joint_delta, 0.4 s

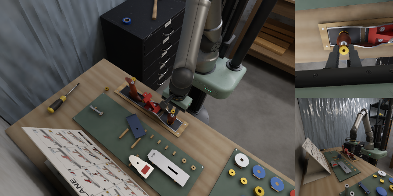R joints 26 17 41 125 -17 43 26, 426 68 924, 0 0 -100, 0 -100 0, 20. Torso joints 482. Base. Camera 846 237 1639, -46 -34 -82, -62 78 3

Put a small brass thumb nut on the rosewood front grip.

R494509494505489488509480 B500500500
